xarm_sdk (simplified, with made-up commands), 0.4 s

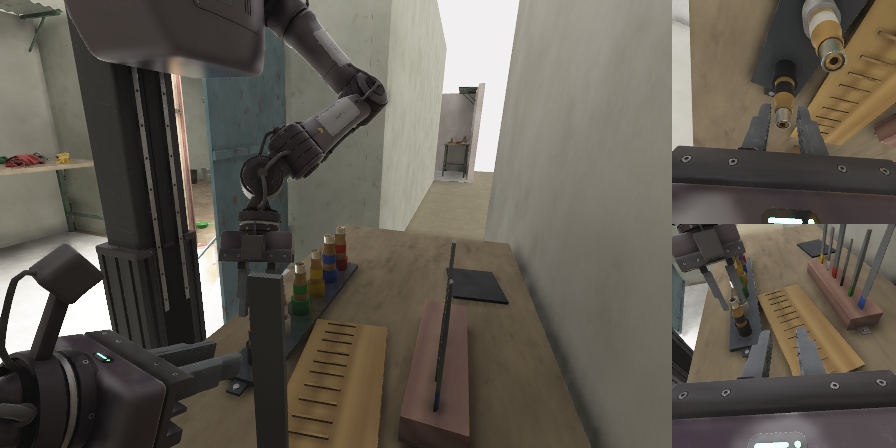R 305 -295 161, 16 91 -37, 98 -18 0, 26. L 231 -116 102, 14 -37 -92, 94 34 0, 27. Base. Camera 505 -513 379, -33 90 -28, 94 34 2
right.set_servo_cartesian([304.6, -294.6, 160.9, 179.3, -68.2, 80.5])
right.set_gripper_position(198)
left.set_servo_cartesian([230.7, -115.7, 102.3, 180.0, 23.1, 110.0])
left.set_gripper_position(212)
base.move(0.0, 0.0, 0.0)

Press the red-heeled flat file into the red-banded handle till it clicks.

right.set_servo_cartesian([305.6, -294.6, 160.9, 179.4, -68.2, 80.4])
left.set_servo_cartesian([230.8, -115.8, 112.3, 180.0, 23.1, 110.1])
left.set_gripper_position(229)
